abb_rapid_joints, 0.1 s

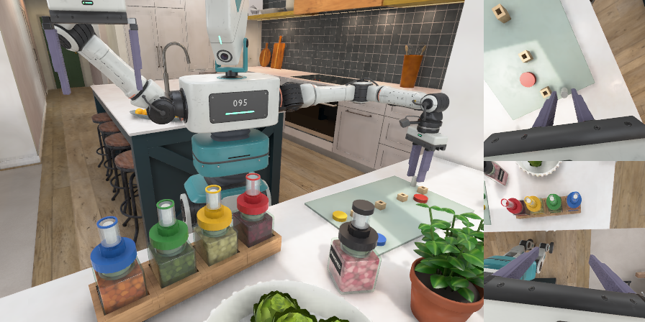R joints -6 136 35 79 -44 116 -162, 342 -377 409, 0 0 -100, 0 -100 0, 128. L joints 120 88 -118 86 -89 91 77, 380 578 49, 0 0 -100, -98 20 0, 36. Torso joints 388. Base. Camera 1024 -330 500, -86 33 -39, 36 93 0
T_ROB_R: MoveAbsJ [-5.6,136.3,35.1,79.5,-43.5,116.2,-161.7], vmax, fine, tool0;
T_ROB_R: g_MoveTo 128.0;
T_ROB_L: MoveAbsJ [119.5,87.7,-118.0,86.3,-88.9,91.5,76.8], vmax, fine, tool0;
T_ROB_L: g_MoveTo 36.4;
Set_torso [387.9];
Set_base [0.0,0.0,0.0];

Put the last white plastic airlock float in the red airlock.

T_ROB_L: g_MoveTo 12.4;
